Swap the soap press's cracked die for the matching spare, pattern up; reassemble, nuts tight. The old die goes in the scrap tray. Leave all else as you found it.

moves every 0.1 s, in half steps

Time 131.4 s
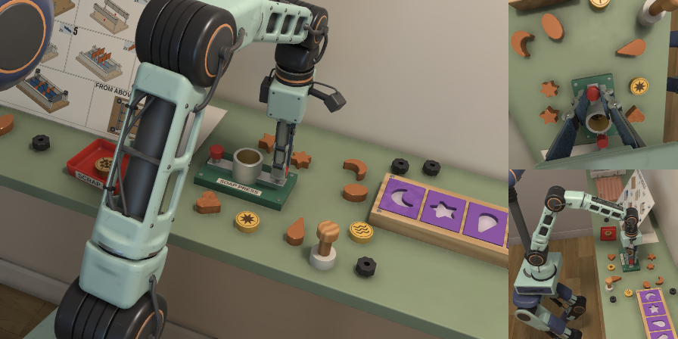C538 R529699506500600500462499407027e488601434

R502504499500616500500
R502504499500618500500
R502504499499618498500
R502504499499616498500
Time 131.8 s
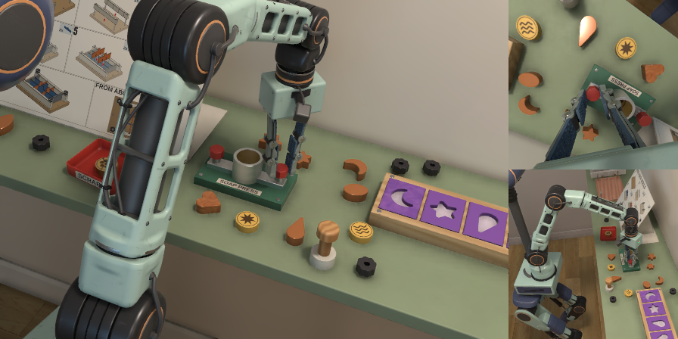C538 R529699506500600500404500471027e486601435

R502504499499610498500
R501504497499582498500
R501504497499550498500
R502504499499536498500
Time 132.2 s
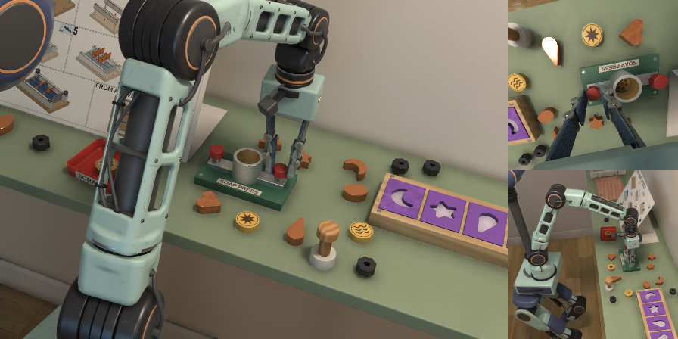C538 R529699506500600500405500532027e484601436

R501504497497532499500
R501506497497532499500e466508524
R501506497497532499500e439516544
R501506497497530499500e432522550
